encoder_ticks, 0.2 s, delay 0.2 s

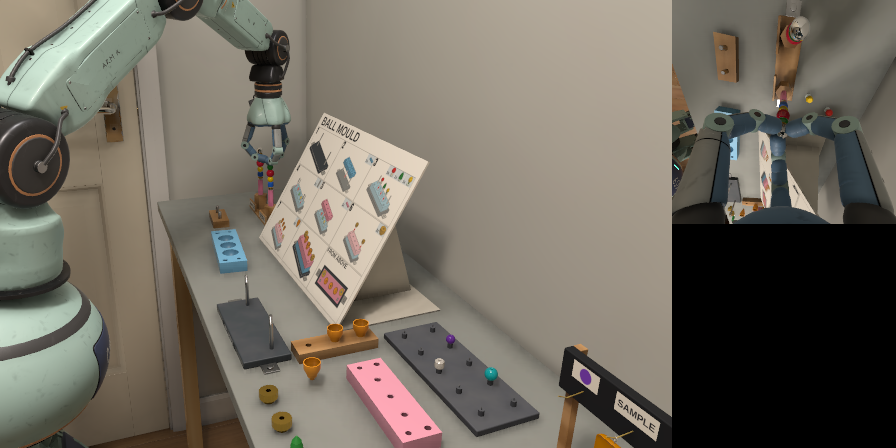R joints -43 44 67 -6 63 69, 443 427 141, 0 0 -100, 92 -39 0, 8, tips 0 -11 131, 6 8 131, -15 0 132. Torso joints 260. Base. Camera 82 -896 514, 34 87 -35, 93 -36 1
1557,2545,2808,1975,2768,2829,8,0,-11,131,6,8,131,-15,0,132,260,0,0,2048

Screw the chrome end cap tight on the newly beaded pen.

1557,2543,2812,1975,2767,2862,0,0,-3,125,-3,1,123,2,-4,121,260,0,0,2048
